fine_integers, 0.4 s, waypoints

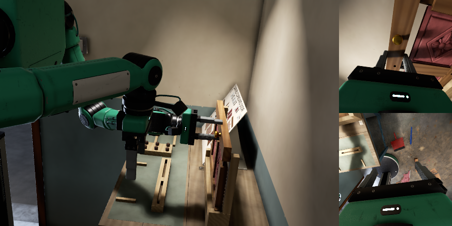R 480 -301 1138, 0 0 -100, 0 -100 0, 110. L 691 53 1085, 100 0 -1, -1 0 -100, 45. Base. Camera 585 -981 1519, -5 93 -35, 99 8 7
47983,-30089,113792,-31402,9,36,11000,69109,5278,108538,-12123,12154,-12079,4477,0,0,0

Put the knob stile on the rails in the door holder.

47989,-30065,113813,-31410,6,36,11000,69116,5312,106648,-12084,12163,-12058,3465,2,10,2
